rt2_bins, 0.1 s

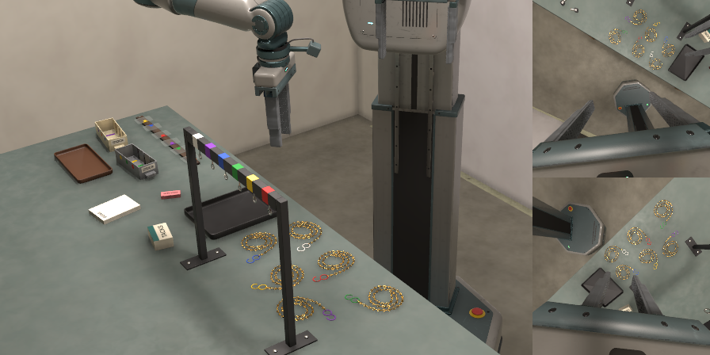R 544 -154 277, -2 1 -100, 100 3 -2, 50. L 429 109 436, 0 0 -100, 0 -100 0, 128. Camera 2126 477 1112, -81 -34 -48, -36 93 -6

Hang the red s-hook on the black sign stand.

0 134 134 118 128 129 98 179 128 128 128 128 128 128 0
